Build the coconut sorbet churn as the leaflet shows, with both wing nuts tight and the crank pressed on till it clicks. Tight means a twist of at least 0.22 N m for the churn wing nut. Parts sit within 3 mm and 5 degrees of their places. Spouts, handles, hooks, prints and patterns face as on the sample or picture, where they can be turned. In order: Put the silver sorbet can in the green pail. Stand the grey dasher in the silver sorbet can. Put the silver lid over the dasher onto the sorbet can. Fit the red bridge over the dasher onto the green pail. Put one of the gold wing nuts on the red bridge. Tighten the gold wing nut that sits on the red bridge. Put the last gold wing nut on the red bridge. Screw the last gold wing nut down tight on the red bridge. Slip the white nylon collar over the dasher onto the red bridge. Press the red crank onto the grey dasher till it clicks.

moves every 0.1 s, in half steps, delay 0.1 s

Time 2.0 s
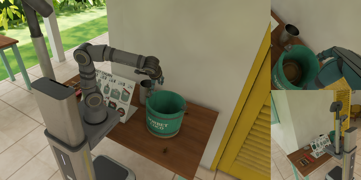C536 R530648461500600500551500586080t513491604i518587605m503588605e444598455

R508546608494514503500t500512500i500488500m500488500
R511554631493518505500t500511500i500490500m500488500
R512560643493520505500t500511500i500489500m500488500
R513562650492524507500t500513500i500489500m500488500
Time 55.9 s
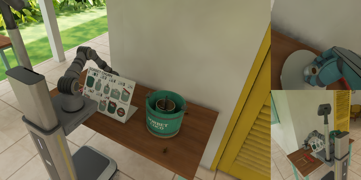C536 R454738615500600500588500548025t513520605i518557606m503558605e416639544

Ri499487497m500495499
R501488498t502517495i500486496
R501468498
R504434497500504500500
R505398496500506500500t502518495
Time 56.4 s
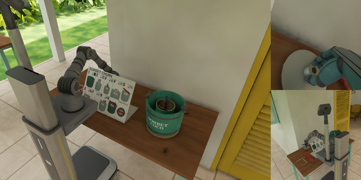C536 R454737615500600500588500548023t513521604i518557606m503557605e416638543

R511370488500510500500t502519494i499485495m501495498
R519352476500512500500
R530346461500514500500
R544348444500516500500
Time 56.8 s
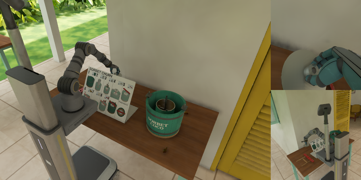C536 R455719614500600500590500543023t513521604i519557606m504557605e417627537

R555360427500516500500
R569376410499518502500
R579394395499518502500
R587412384498520499500
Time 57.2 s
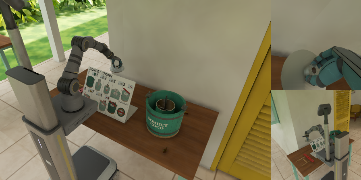C536 R463696603500600501594500535023t512521604i519557606m504557605e417614524

R593428377498520499500t504520494
R596442372498520499500
R597450370500520500500
R600454370500520500500
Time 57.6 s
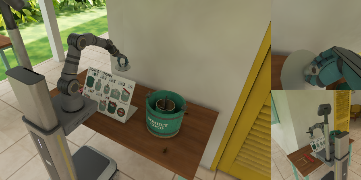C536 R477683584500600500597500525023t513521604i519557606m504556605e417606511

R600456370500522500500
R600456370499522502500
R598456369499522502500
R598456369498522499500
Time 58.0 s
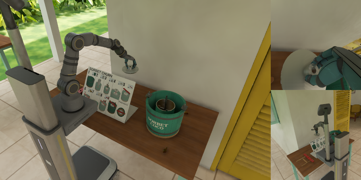C536 R493676563500600500599500513023t513521604i519557606m504556605e417602502

R597456370498520499500
R600456370498520499500
R600458370500520500500
R600456370500520500500
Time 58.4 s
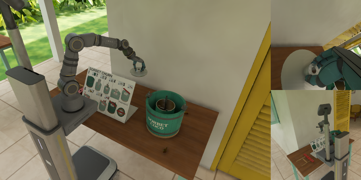C536 R509669542500600500600500502023t513521604i519557606m504556605e419602498

R600456370500520500500
R598456369500520500500e551516482
R598462369498518499500
R599468367498518499500
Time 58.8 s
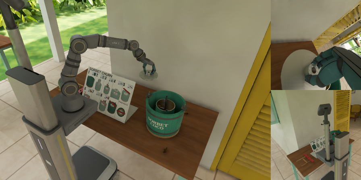C536 R525662520499600500600501490023t513521604i519557606m504556605e425603496

R600480370499516497500
R600498370501516498500
R588524382501514498500
R569554405500512500500
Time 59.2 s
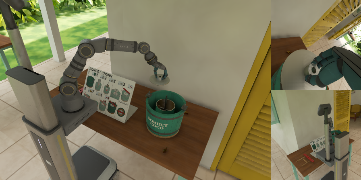C536 R541658499500600500598500481023t513521604i519557606m504556605e437609492

R546570436498508499500
R525568466498506499500
R512548486
R504526497
